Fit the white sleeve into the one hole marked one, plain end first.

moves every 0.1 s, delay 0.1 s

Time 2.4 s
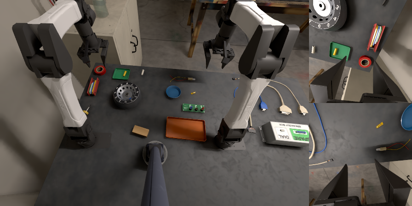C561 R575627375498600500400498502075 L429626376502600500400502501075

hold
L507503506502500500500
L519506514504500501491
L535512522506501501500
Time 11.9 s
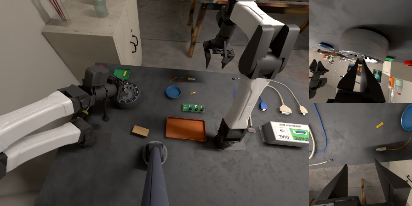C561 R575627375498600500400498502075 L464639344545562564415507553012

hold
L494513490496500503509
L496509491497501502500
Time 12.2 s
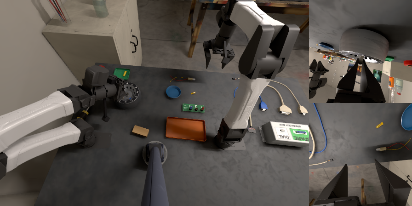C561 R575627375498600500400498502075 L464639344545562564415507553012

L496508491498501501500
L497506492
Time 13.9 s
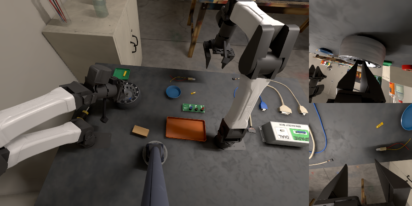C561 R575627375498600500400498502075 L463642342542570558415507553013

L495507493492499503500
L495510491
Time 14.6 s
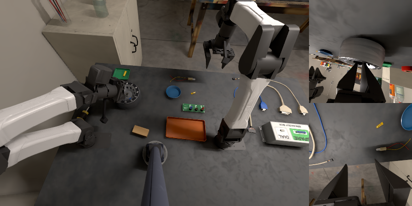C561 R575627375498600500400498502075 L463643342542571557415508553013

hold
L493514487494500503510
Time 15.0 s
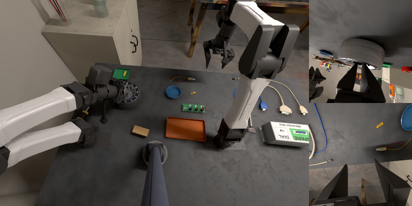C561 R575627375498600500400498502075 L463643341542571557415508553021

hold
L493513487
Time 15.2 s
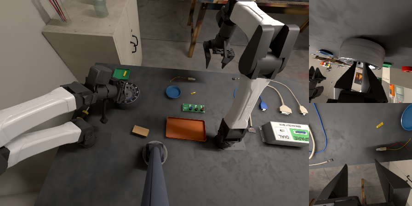C561 R575627375498600500400498502075 L463643341542571557415508553019

L493507489493500504500
L493499492492500505500
L491491493486500510500
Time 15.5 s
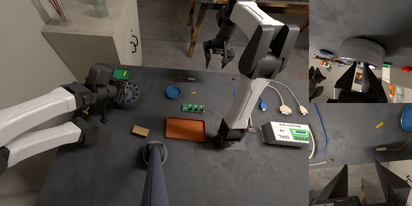C561 R575627375498600500400498502075 L463643341542571557415508553019

L491483493480500515514
L491477491477501518500
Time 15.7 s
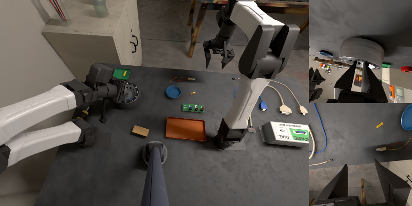C561 R575627375498600500400498502075 L462642341539575553415507552023

L491474489476501520514
L490474487477501520500
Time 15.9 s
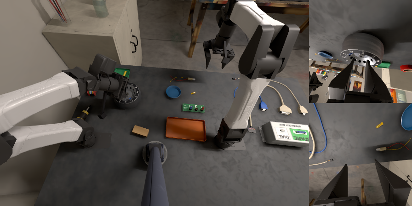C561 R575627375498600500400498502075 L463637342534582546415507551043

L490476488477501519514
L493479493
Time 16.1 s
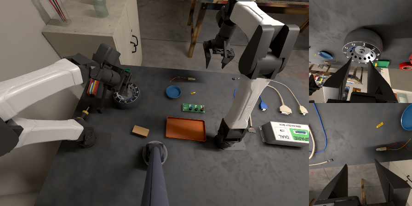C561 R575627375498600500400498502075 L463633342528588538414505551057

L496483498
L497490499494501507500
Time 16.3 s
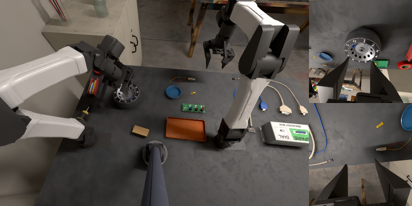C561 R575627375498600500400498502075 L463629343524592531414505551060

L496495498
hold
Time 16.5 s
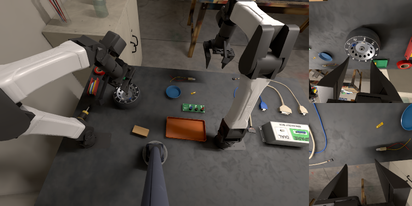C561 R575627375498600500400498502075 L463628343522593529414504551060

hold
hold
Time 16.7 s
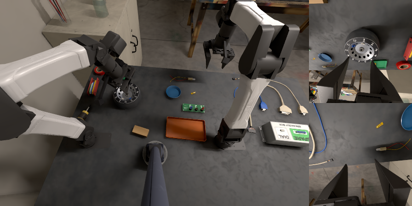C561 R575627375498600500400498502075 L463628342521594528414504551060

hold
hold
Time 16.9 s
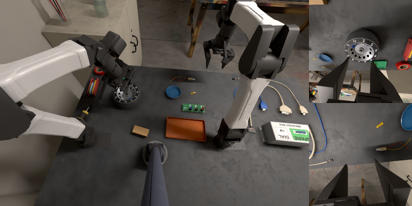C561 R575627375498600500400498502075 L462628342520594527414504551060

hold
hold
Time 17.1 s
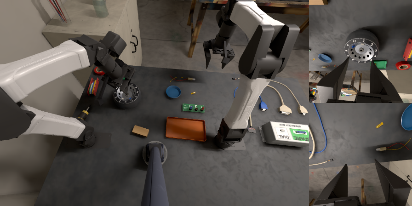C561 R575627375498600500400498502075 L462628342520594527414504551060

hold
hold
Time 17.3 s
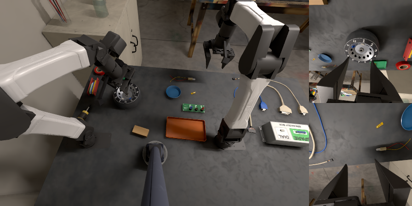C561 R575627375498600500400498502075 L462628342520594527414504551060

hold
hold
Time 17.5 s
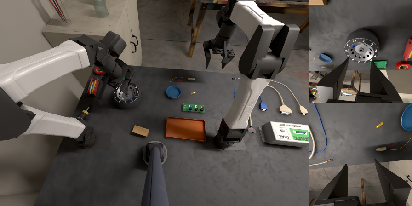C561 R575627375498600500400498502075 L462628342520594527414504551060

done
